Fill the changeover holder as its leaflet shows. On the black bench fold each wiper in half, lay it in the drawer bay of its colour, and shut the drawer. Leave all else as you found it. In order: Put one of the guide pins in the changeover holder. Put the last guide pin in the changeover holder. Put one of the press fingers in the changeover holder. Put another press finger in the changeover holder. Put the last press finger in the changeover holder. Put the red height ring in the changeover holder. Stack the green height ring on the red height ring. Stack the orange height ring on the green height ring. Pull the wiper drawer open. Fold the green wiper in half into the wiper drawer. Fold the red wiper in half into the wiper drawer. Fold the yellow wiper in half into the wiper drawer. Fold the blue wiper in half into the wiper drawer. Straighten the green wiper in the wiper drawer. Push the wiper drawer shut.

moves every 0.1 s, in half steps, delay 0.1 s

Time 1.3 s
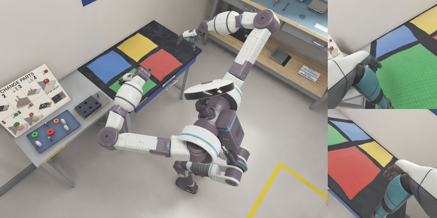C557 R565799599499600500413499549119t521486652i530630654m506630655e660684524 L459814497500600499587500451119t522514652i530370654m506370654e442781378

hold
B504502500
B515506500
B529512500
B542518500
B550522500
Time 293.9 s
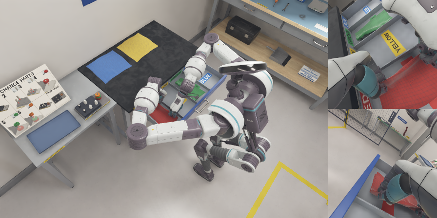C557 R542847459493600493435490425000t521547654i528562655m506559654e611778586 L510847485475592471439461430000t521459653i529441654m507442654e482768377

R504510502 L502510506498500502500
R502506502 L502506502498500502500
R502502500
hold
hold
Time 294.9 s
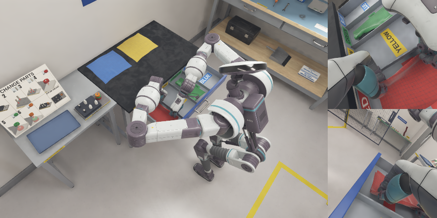C557 R543848461493600493435490425000t521547654i528562655m506559654e613778588 L511849486472591469440458431000t521459653i529441654m507442654e481768381

R504492504 L504496504
hold
hold
hold
Rt504529488i501484492m500494496 Lt503474491i500514494m500505497
Rt502512494i501499498m500506499 Lt502487496i500499499m499493499
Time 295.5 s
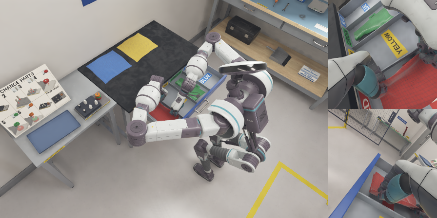C557 R544846462493600493435490425000t521547654i528562655m506559654e614777588 L512848487472591469440458431000t521459653i529441654m507442654e481768382

Rt501493499i500515500m500517501 Lt501503500i499483502m499480501
Rt500485500i498519501m501522502 Lt500510501i497476502
Rt502481501i498521500m500518501 Lt501514502i498475501m500482502
Rt500488501i499512500 Lt500509501i499487499m500482503
Rt500496500i499504500m500503499 Lm500478503
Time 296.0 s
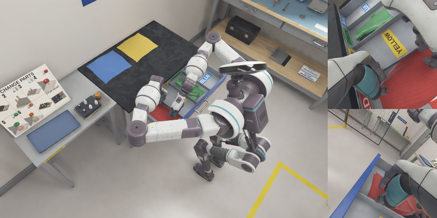C557 R544846462494600493435490425023t521536653i531580655m506581655e614777588 L512847486472591469441459431016t521464653i530422655m506433651e481768381

Ri500499500 Lm500474504
Rt500497501 Li500493501m499472505
Lm499472506
Rt500496501 L508510506i501494501m499470507
Li501495501m499468507
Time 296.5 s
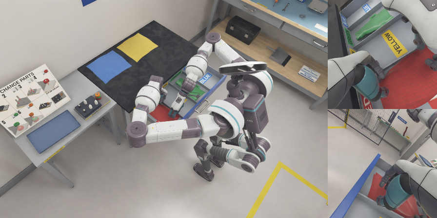C557 R543846461494600493435490425028t521535653i530583655m506583654e614777588 L511846486473591470441459430025t522467653i529418654m506427649e481768380

Rt500495500 Lm499467508
hold
Li500498501m499470506
Rt500494501 Lm499472506
Rt500493501
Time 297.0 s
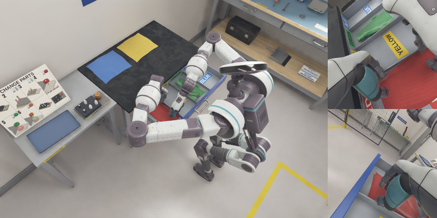C557 R544846462493600493434490425028t521535652i530583655m506583654e614777588 L512845487473592471441460430031t522468653i530415654m506418652e481768380

Li500499501m498472507
Rt500493502
Li500501500
Lm499472506
Rt500493501 Li500502499
Rt501492501 Lm499472506
R500502506 L502522502
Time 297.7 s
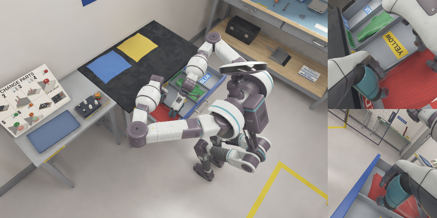C557 R544845461493600493435490425029t521534653i530583655m506583654e614777588 L512845487473592472441461430031t522468653i530416655m506417654e481768380

R504500508 L506520504492502500500i500501500m499472506
R505498512t500491501 L510520508
R509496516e516484511 L515518515490502500500
R511492521 L519512519e492492542
R513488523t500498500 L521506519492502498500m499469506
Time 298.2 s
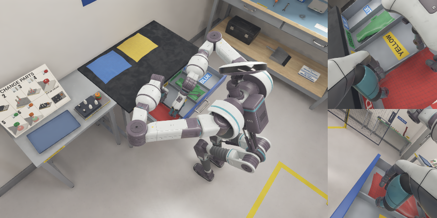C557 R545845463493600493435490425035t522528654i530583655m506583654e616775589 L513845489473591470440459431028t522468653i530418655m506420654e480768382

R511482519t500505499 L517500517496502496500i500497500m499469506
R509478512502500498500t500506499 L515488517500502492500m499468505
R508474510504500496500 L517478519506502490500i500496501m499467505
R508472510504500496500t500503500 L519468521510502490500m499467504
R508472508504500496500 L509476512508502492500i500501500m500504499
